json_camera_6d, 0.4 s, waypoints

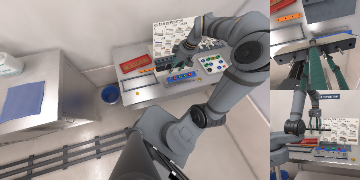R 281 -157 650, 0 37 93, 69 -67 27, 71. Base. Camera 765, 0 -36 -93
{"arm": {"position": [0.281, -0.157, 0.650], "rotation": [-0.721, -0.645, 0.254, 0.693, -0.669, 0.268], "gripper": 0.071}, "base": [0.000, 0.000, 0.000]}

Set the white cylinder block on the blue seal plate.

{"arm": {"position": [0.400, -0.166, 0.645], "rotation": [-0.717, -0.649, 0.253, 0.697, -0.670, 0.257], "gripper": 0.058}, "base": [0.000, 0.000, 0.000]}
